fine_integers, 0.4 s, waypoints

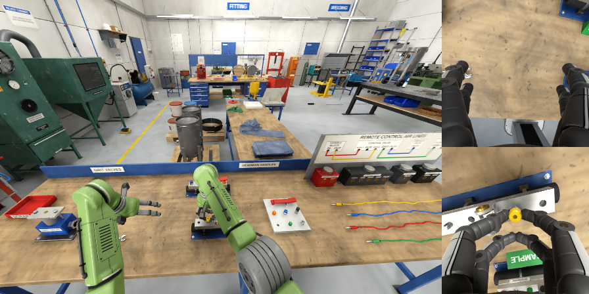R 533 28 97, 0 0 -100, 21 98 0, 12, tips 18 -14 146, 18 14 146, -18 6 143, -18 -6 143. L 516 314 157, 38 -9 -92, 11 -98 15, 126, tips 18 74 147, 18 -74 147, -18 -74 147, -18 74 147. Base. Camera 123 -3 733, 84 -5 -54, -6 -100 0
53269,2793,9746,3386,31228,-30,1202,1831,-1400,14570,1842,1402,14567,-1842,554,14295,-1842,-551,14295,51609,31362,15743,29568,2094,5749,12610,1843,7401,14657,1842,-7408,14653,-1842,-7408,14653,-1842,7409,14653,0,0,0

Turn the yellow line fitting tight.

53299,3111,9875,35,31422,-51,0,1830,-1513,14578,1842,1507,14570,-1842,658,14299,-1842,-655,14299,51613,31363,15739,29578,2091,5752,12610,1842,7402,14656,1842,-7410,14652,-1842,-7410,14652,-1842,7410,14652,-11,-15,0
